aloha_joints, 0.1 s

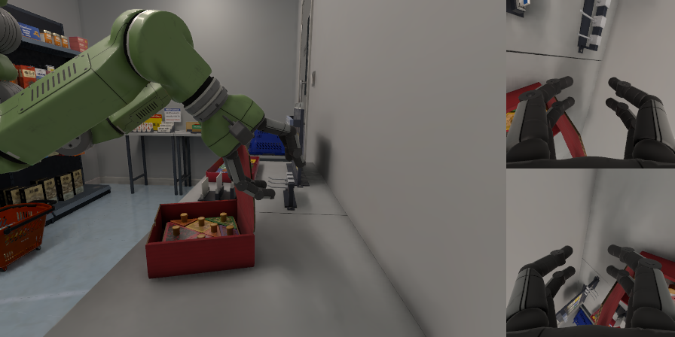R joints -2 6 48 69 39 -93 -157, 706 -125 976, 68 22 -70, -70 -6 -71, 51, tips 18 -34 147, 18 34 147, -18 34 147, -18 -34 147. L joints 9 1 47 77 43 -97 -156, 677 235 977, 71 -12 -70, 70 6 71, 51, tips 18 34 147, 18 -34 147, -18 -34 147, -18 33 147. Torso joints 672. Base. Camera 609 -551 1083, 12 97 -23, 99 -13 1
[0.159, 0.016, 0.827, 1.349, 0.751, -1.701, -2.717, 0.41, 0.018, 0.034, 0.147, 0.018, -0.034, 0.147, -0.018, -0.034, 0.147, -0.018, 0.033, 0.147, -0.038, 0.104, 0.833, 1.197, 0.686, -1.618, -2.737, 0.41, 0.018, -0.034, 0.147, 0.018, 0.034, 0.147, -0.018, 0.034, 0.147, -0.018, -0.034, 0.147, 0.672, 0.000, 0.000, 0.000]

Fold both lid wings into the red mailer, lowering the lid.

[0.154, -0.051, 0.846, 1.410, 0.751, -1.707, -2.709, 0.41, 0.018, 0.034, 0.147, 0.018, -0.034, 0.147, -0.018, -0.034, 0.147, -0.018, 0.034, 0.147, -0.041, 0.038, 0.859, 1.252, 0.696, -1.630, -2.722, 0.41, 0.018, -0.034, 0.147, 0.018, 0.034, 0.147, -0.018, 0.034, 0.147, -0.018, -0.034, 0.147, 0.672, 0.000, 0.000, 0.000]
